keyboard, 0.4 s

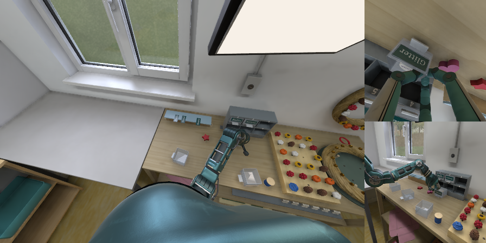R 319 684 424, 11 83 55, -98 -1 20, 0, tips 0 -11 152, 6 3 151, -6 3 152. Base. Camera 732, 0 78 62, 100 0 0

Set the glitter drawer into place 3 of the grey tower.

> d10 r20 s17 z23 thumb 0 1 -1 index -1 0 -1 middle 1 -1 -1
